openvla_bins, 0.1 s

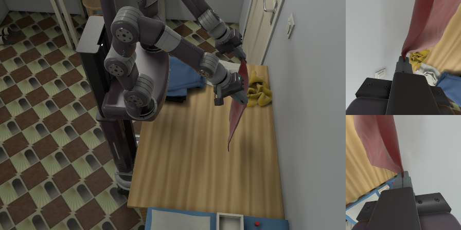R 257 -56 1094, 66 47 58, 75 -32 -59, 5. L 280 -239 1215, 67 47 57, -74 32 60, 3. Base. Camera 2140, -1 -57 -83

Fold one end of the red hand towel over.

128 127 128 129 129 127 19 127 128 128 128 128 128 5 118 120 128
